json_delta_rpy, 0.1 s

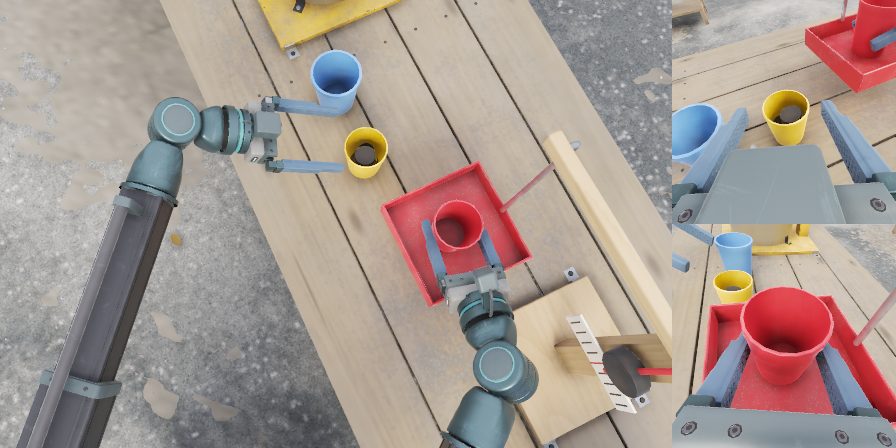R 886 -167 125, 78 44 -45, 50 -87 0, 61. L 952 47 130, 39 -82 -43, -90 -43 -1, 80. Camera 654 -69 939, 21 8 -97, 34 -94 0

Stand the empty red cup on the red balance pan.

{"right": {"grip": 1.00}}
